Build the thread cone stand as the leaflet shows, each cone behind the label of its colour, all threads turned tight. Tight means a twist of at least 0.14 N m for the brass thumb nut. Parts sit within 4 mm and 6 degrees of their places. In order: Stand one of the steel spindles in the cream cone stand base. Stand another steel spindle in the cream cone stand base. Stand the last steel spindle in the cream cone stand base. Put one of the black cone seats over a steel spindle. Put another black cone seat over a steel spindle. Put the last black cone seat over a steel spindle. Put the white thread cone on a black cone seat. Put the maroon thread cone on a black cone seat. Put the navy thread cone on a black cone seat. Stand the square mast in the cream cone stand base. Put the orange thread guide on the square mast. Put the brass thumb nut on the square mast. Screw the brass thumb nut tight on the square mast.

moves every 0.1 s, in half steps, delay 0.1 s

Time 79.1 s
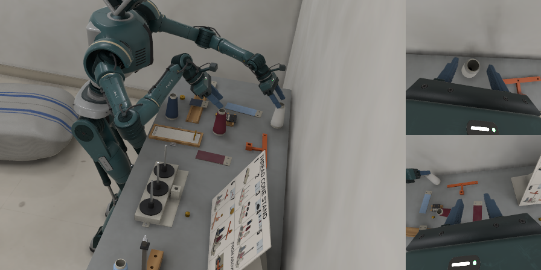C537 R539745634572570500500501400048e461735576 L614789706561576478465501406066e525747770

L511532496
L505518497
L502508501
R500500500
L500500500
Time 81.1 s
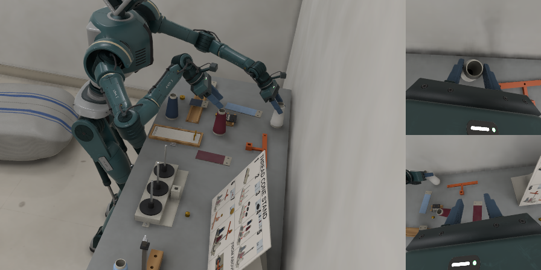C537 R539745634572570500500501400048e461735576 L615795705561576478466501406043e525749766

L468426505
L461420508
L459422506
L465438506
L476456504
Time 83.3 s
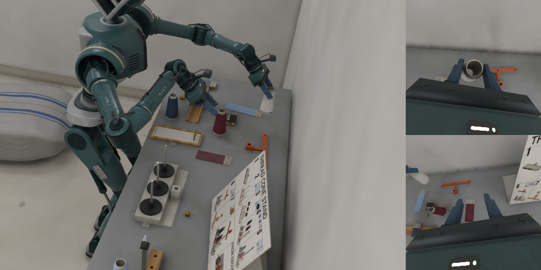C537 R533745621572570500500501400048e455735563 L598772694561576479466501406043e519742765

B493471500
B493469500
B492467500
B491466500
B491464500
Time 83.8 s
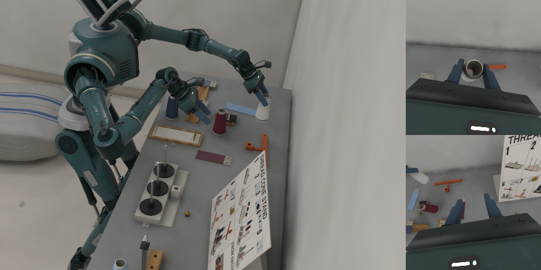C537 R527745606572570500500501400048e448735548 L591772679561576479466501406043e513742750

B491463500
B491462500
B490461500
B490460501
B490461501
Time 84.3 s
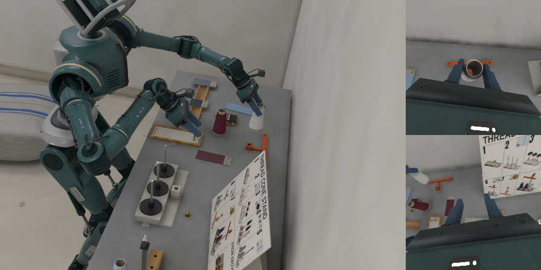C537 R518745587572570500500501400048e440735529 L583772660561576479466501406043e504742731

B490461500
B490460500
B490460500
B490460500
B490461500
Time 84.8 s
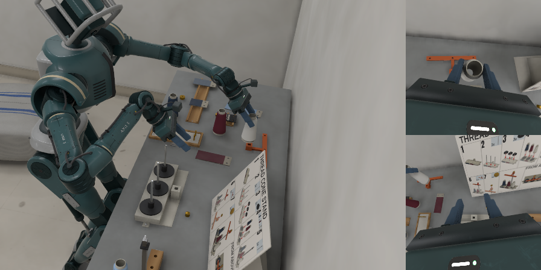C537 R509745566572570500500501400048e431735509 L574771640561576479466501406043e495742710

B490462500
B491463500
B491463500
B491464500
B491466500
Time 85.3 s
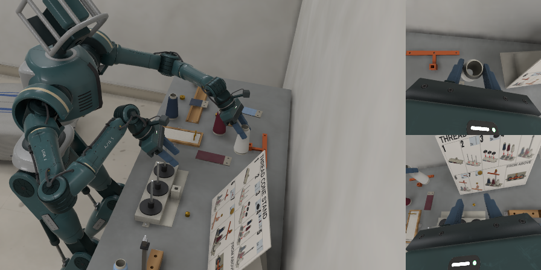C537 R501745547572570500500501400048e422735489 L565771620561576479466501406043e486742691

B492468500
B493470500
B493471500
B493473501
B494475501
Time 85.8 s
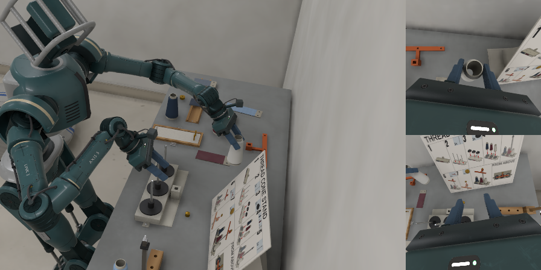C537 R493745530572570500500501400048e415735473 L558772604561576479466501406043e479742674

B495478500
B495480500
B495482500
B496485500
B497488500
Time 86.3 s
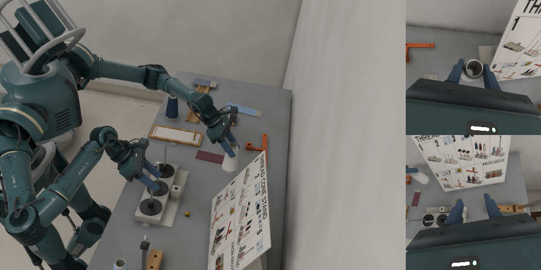C537 R489745519572570501500501400048e411735462 L553771593561576479466501406043e474742663

B498490500
B498493500
B499496500
hold
hold
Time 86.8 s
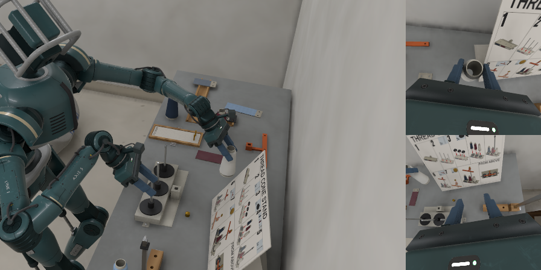C537 R487745515572570501500501400048e409735457 L551771588561576479466501406043e472742659

hold
hold
L476496489500506500500
L448492475500512500500
L429484465500518500500
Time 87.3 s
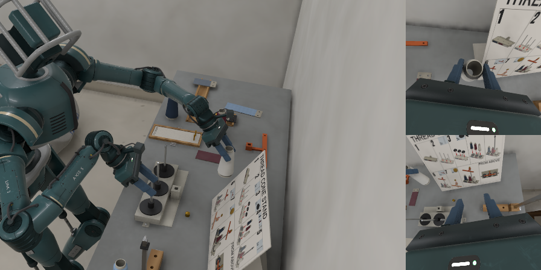C537 R487745515572570501500501400048e409735457 L548771587561576477463501407043e472742659

L416476458500520500500
L412470457500522500500
L412468457500522500500
L413466455500522500500
L413466455500522500500
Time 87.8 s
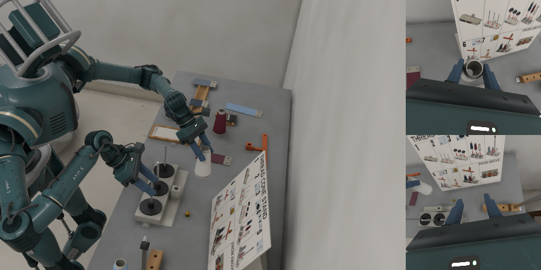C537 R487745515572570501500501400048e409735457 L525764576556576466447501415043e471742663

L410466455499522502500
L410466455500522503500
L412466457502524501500
L410466455500526500500
L410472455500526500500
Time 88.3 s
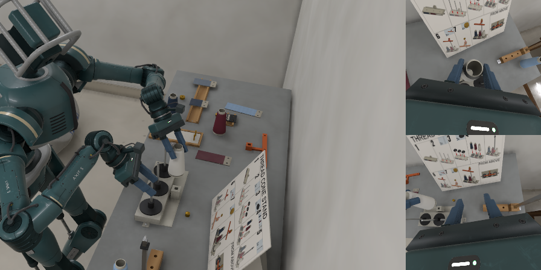C537 R487745515572570501500501400048e409735457 L501755564547576455430501429043e473739660

L415480459500524500500
L433500468500520500500
L456516478499514502500
L479516488499508502500
L492508497
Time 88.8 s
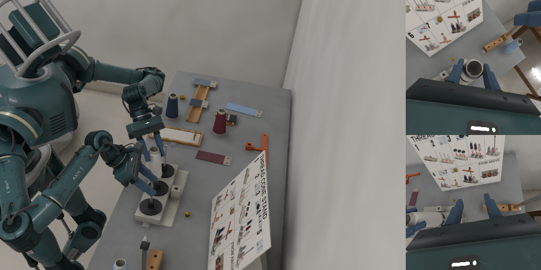C537 R487745515572570501500501400048e409735457 L484754555538576447418500442043e474739653

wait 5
L502500501
hold
hold
hold
L500520500
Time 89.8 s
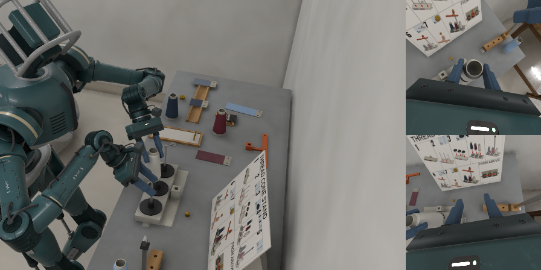C537 R487745515572570501500501400048e409735457 L484755555537576447418500443043e474740654

L501542498
L501566498
L502578501
L500580503e485536516
L499574502
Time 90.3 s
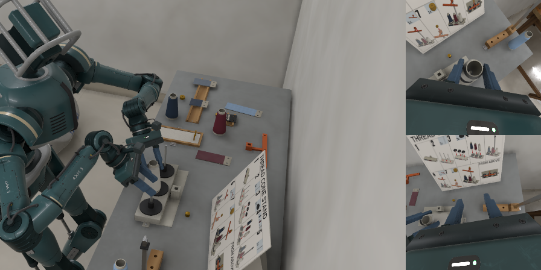C537 R487745515572570501500501400048e409735457 L484770555537576447418500443043e471747656

L499556502
L499536502
L500516500
L500506500
hold
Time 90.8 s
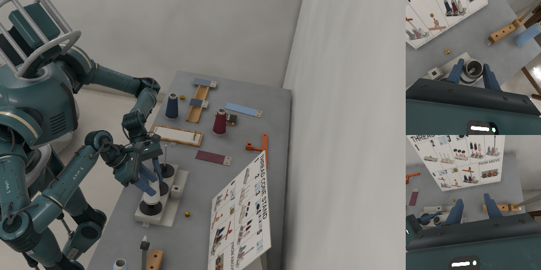C537 R487745515572570500500501400048e409736457 L484781555537576447418500443043e469753658

hold
hold
L498504499
L498510499
L498514499
L500518500
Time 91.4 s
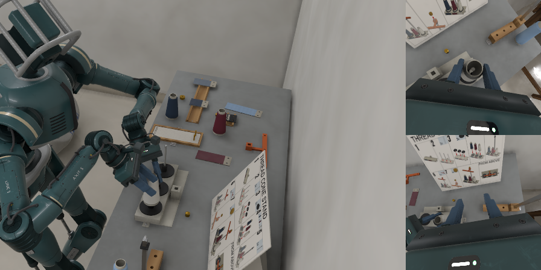C537 R487745515572570501500501400048e409736457 L483782555537576447418500443043e468754658

L500526500
L500530500
L500524500
L500514500
L500506500
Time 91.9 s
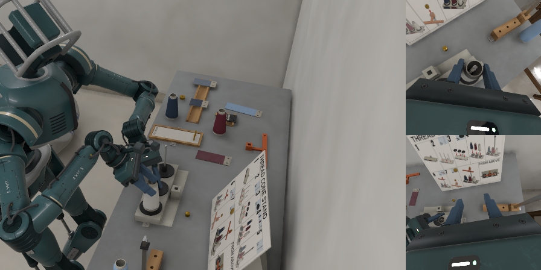C537 R487745515572570501500501400048e409736457 L483789555537576447418500443043e467757659

hold
hold
L502502501501500498523
hold
L500502500
hold
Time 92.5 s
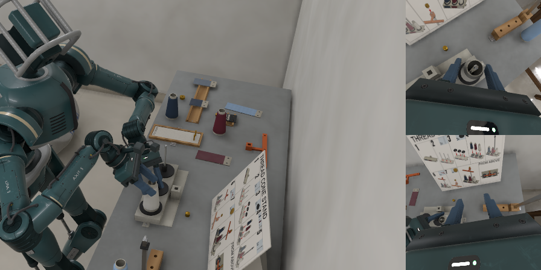C537 R487745515572570501500501400048e409736457 L484789555538576447418501443054e466758659

hold
hold
L496488505
L489466514
L484440523500498500500
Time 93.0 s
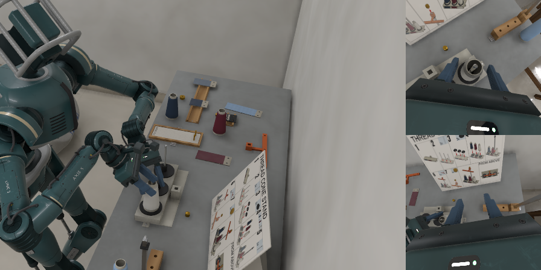C537 R487745515572570501500501400048e409736457 L483787556538576447418501443066e466757659

L481418528e515456514
L498424544500492500500
L526454571502482501500
L547482593500474503500
L554494600500474503500
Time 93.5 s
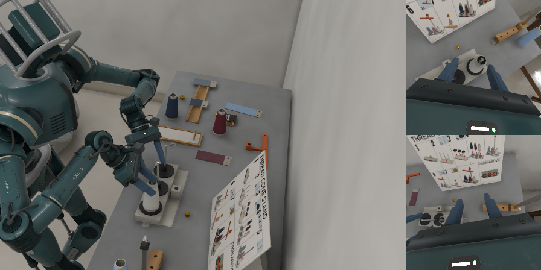C537 R487745515572570501500501400048e409735457 L484771569542576451424501435066e468749667

L554500600502474501500
L552504599502474501500
L552506599502474501500e459480569
L554506600502474501500e458476564
L554504600500474500500
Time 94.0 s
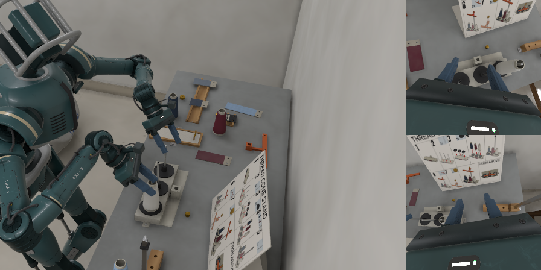C537 R487745515572570501500501400048e409735457 L498772597552577463442500419066e457745687

L552504599500474500500
L554504600502474501500
L552506602502474501500
L551506601500476500500
L551506601500476500500
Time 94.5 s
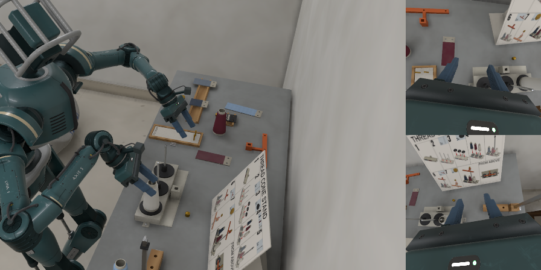C537 R487745515572570501500501400048e409735457 L512773624558578477463500407066e446740701

L551506601502474501500
L551504601502474501500
L551504601502474501500e485480513
L551506601500474500500e487486510
L552506602500474500500e493492505
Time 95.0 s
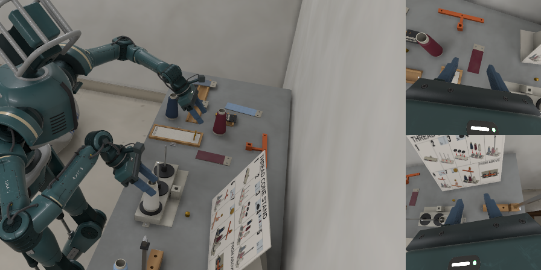C537 R487745515572570501500501400048e409735457 L526775651561579491486500401066e438736707

L551510601502474501500
L549512599502474501500
L550516598500474500500
L546524584500476500500
L537532560500482500500
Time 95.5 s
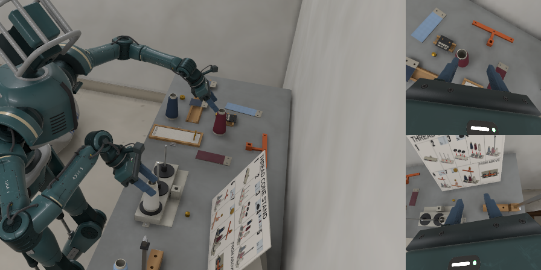C537 R487745515572570501500501400048e409735457 L540778678561579506510500400066e438736707

L523528533500488500500
L510514513
L503504502
hold
hold
hold
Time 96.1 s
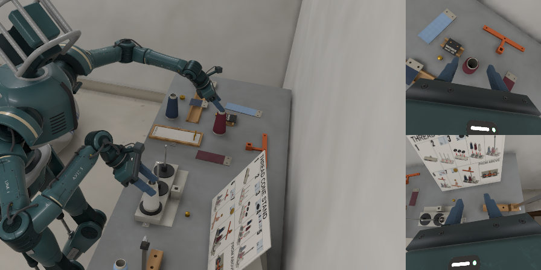C537 R487745515572570500500501400048e409735457 L544783684560579510517500401066e441738705

L504518501
L512538501502498501500
L516550502
L516550502
L513542503
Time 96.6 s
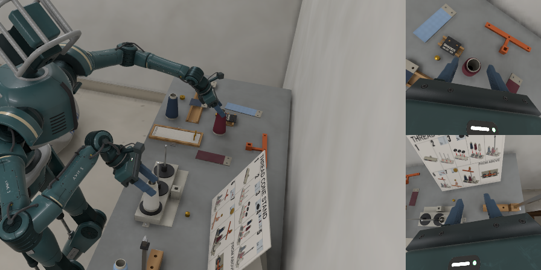C537 R487745515572570501500501400048e409735457 L547791685559580512518501402066e443740703

L512532501
L507520501
hold
hold
hold
L500500500
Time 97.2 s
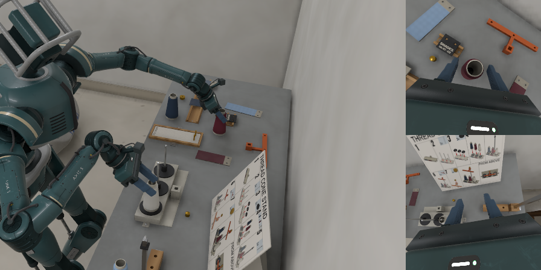C537 R487745515572570501500501400048e409735457 L549797685559580512518501402066e445743700

L500500500500500500460
L500500500500500500460
L500500500500500500460
L500500500500500500460
L500500500500500500460
L500500500500500500490
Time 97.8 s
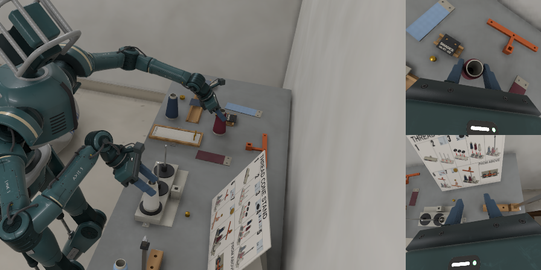C537 R487745515572570501500501400048e409735457 L549797685560580512518501402043e445743700

L500496497500500500490
L497476490500504500490
L496452476498508499500
L488442447500514500500
L481444417500520500500
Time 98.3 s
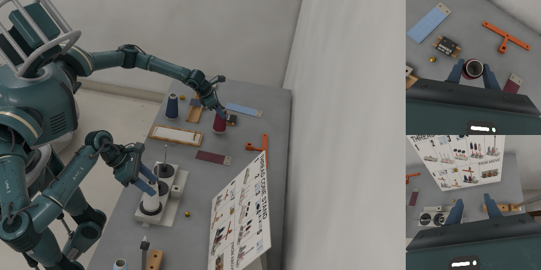C537 R487745515572570500500501400048e409735457 L548790681560579509514501401042e444742701

L478450402500522500500
L476456398500522500500
L476462395500522500500e516492490
L474466396500524500500
L472464397500524500500
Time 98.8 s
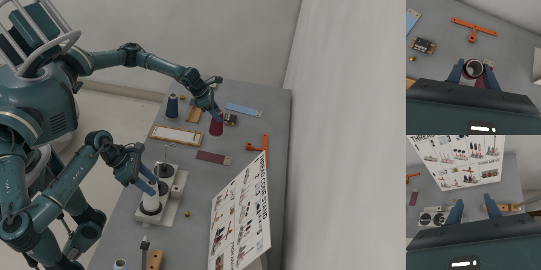C537 R487745515572570500500501400048e409735457 L542778655561579497493501400042e447740700

L466464397500524500500
L459464400500524500500
L454464403500524500500
L450464405499524502500
L445466408499522502500
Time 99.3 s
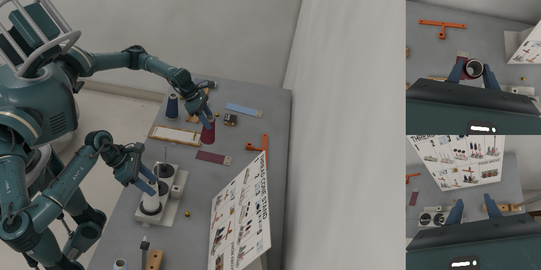C537 R487745515572570500500501400048e409735457 L531769628559579484471502404042e453739695

L439464412500522500500
L435466414500524500500e523488477
L430466417500524500500
L426466422500524500500
L422466424499524502500
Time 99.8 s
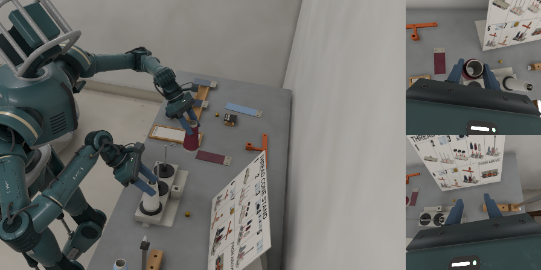C537 R487745515572570500500501400048e409735457 L514759604554580472451502413042e459737688

L421468426499524502500
L419474424499524502500
L423480427500524500500
L436496440500520500500
L456512458500516500500
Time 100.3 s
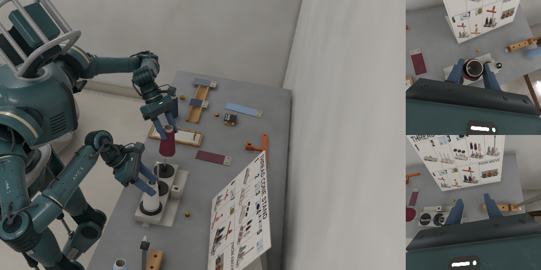C537 R487745515572570500500501400048e409735457 L493752584546580460433501426042e466735678

L476514479
L491506493
hold
hold
hold
L498520499
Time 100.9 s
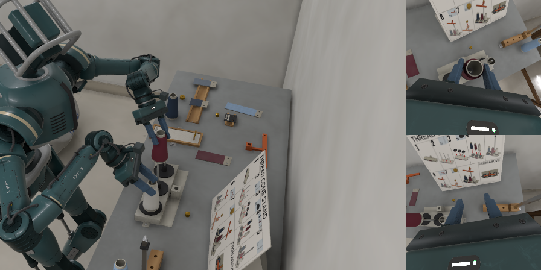C537 R487745515572570501500501400048e409735457 L488755580543580458430501429042e468737674

L498544496499502502500
L500566497
L502580501498500499500
L500582503e480536515
L500574503
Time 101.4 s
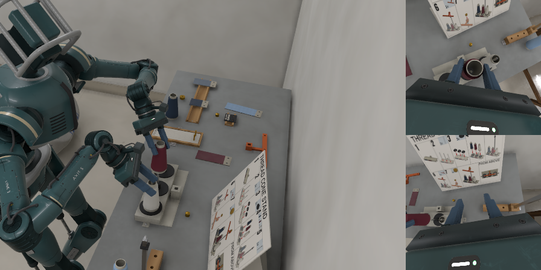C537 R487745515572570501500501400048e409735457 L488768580543579457429500430042e465744676

L502556501
L502534501
L499516502
L500506500
hold
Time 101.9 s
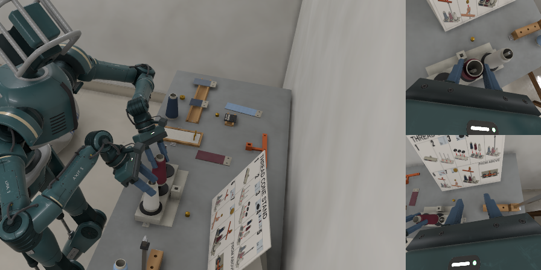C537 R487745515572570500500501400048e409736457 L488781580543579457429500430042e462750678

L500500500
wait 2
L499502502
L496506502
L497512500
L500518500
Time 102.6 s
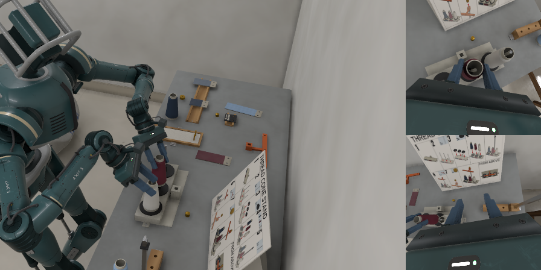C537 R487745515572570501500501400048e409736457 L488782580543579457429500430042e462750678

L500526500
L500530500
L500526500
L500514500
L499506502
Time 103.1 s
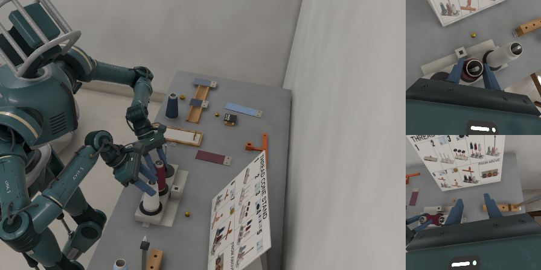C537 R487745515572570501500501400048e409736457 L488788580543579457429500430042e460753678

hold
hold
hold
L500502500502500501523
hold
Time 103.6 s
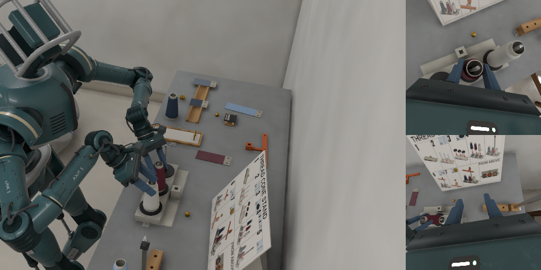C537 R487745515572570501500501400048e409736457 L488789580543579457429500430043e460754679

hold
hold
hold
hold
L496488505
L489468511
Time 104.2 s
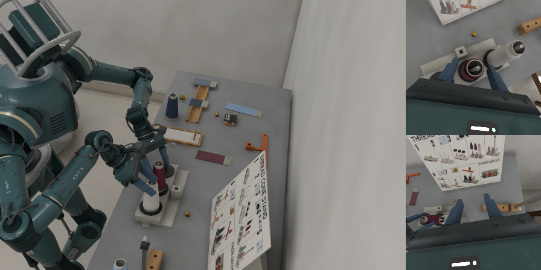C537 R487745515572570501500501400048e409736457 L488789580543580457429500430065e460754678

L481442518
L477418523500498500500e509456515
L491424541500490500500
L513452571500480500500
L531480593502472501500
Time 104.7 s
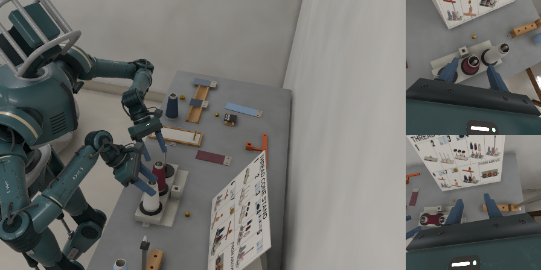C537 R487745515572570501500501400048e409735457 L484774586544580459431500427065e460746683

L538494604500468503500
L538502604500468503500
L538506604502470501500
L536506604502470501500e439468559
L532506609502470501500
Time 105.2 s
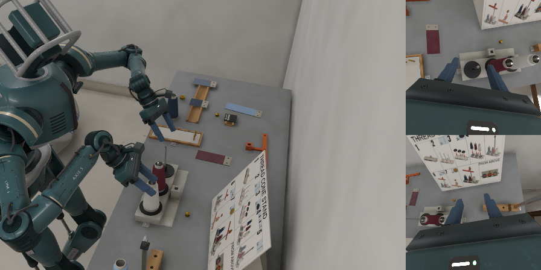C537 R487745515572570501500501400048e409736457 L493772613553580473454500411065e446740700

L526506609502470501500
L521506610500468503500
L512506608499468502500
L507506612500470500500
L499506611502470501500
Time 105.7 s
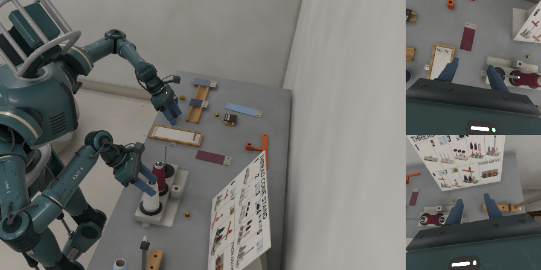C537 R487745515572570501500501400048e409736457 L499773643557582489481499402065e428731713

L494506612500468503500
L488506610500468503500
L481508609502470501500
L476508608502470501500
L475508607500470503500e439466503
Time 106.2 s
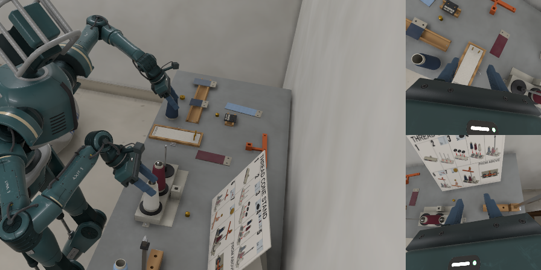C537 R487745515572570501500501400048e409736457 L497775673557582505510500401065e409719718

L476512606500470503500
L479518605500470503500
L483528593500474503500
L493532568500480500500
L498528542500486500500
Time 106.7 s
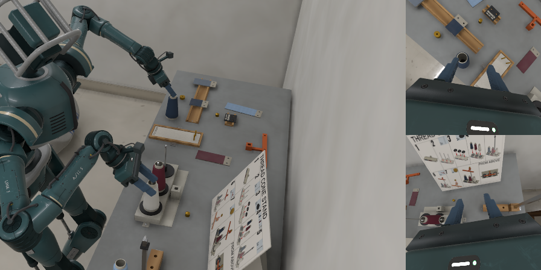C537 R487745515572570501500501400048e409735457 L491780701551584520536500407065e397711718

L499514517
L500504503
hold
hold
hold
L506518502
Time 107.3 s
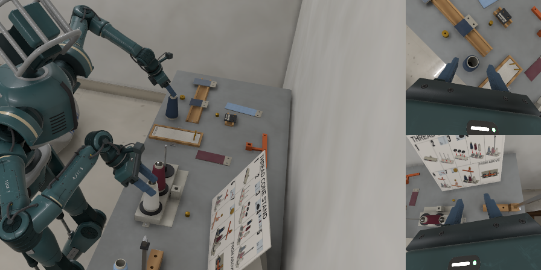C537 R487745515572570500500501400048e409735457 L490783706550584523542500409065e397711718

L511536506502498501500
L514548508
L515550507500500500500
L512542504
L509530505
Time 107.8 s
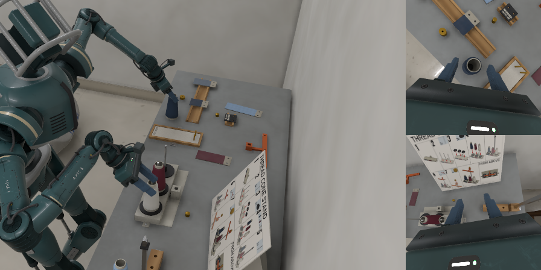C537 R487745515572570501500501400048e409735457 L493793707549584524543501410065e402715718

L505518504
L502508501
hold
hold
hold
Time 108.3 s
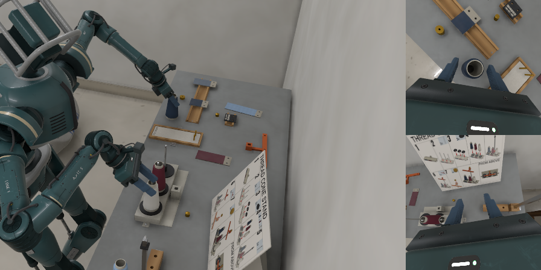C537 R487745515572570501500501400048e409735457 L494797708549584524543501410065e405717718

L502500501500500500460
L502500501500500500460
L500500500500500500460
L500500500500500500460
L500500500500500500460
L500500500500500500490
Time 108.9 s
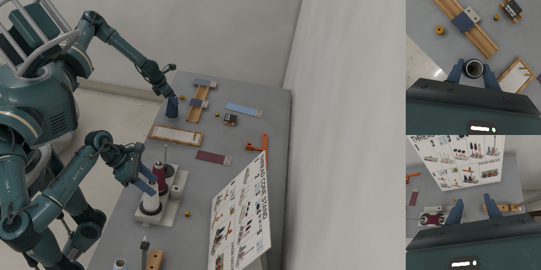C537 R487745515572570501500501400048e409735457 L495797708549584524543501410043e405717718

L501486496500502500490
L504464488500504500490
L510446467500510500500
L520440439500518500500
L528444418501522498500
